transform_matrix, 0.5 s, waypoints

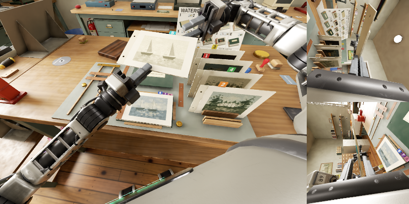R 475 -278 281, -8 97 -22, 25 -19 -95, 30. L 391 -109 227, 40 -88 26, -22 18 96, 3. Base. Head -20 52. Camera 111 -26 433, 58 -21 -79, -34 -94 0
right matrix: 0.965 0.250 -0.077 0.475 0.128 -0.193 0.973 -0.278 0.228 -0.949 -0.219 0.281; gripper: 0.030
left matrix: 0.887 -0.222 0.404 0.391 0.445 0.185 -0.876 -0.109 0.120 0.957 0.263 0.227; gripper: 0.003
base: 0.000 0.000 0.000
head: -0.350 0.907

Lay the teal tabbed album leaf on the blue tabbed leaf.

right matrix: 0.863 0.505 -0.034 0.448 0.232 -0.336 0.913 -0.285 0.449 -0.795 -0.407 0.285
left matrix: 0.862 -0.133 0.489 0.367 0.504 0.133 -0.853 -0.088 0.049 0.982 0.182 0.188; gripper: 0.000
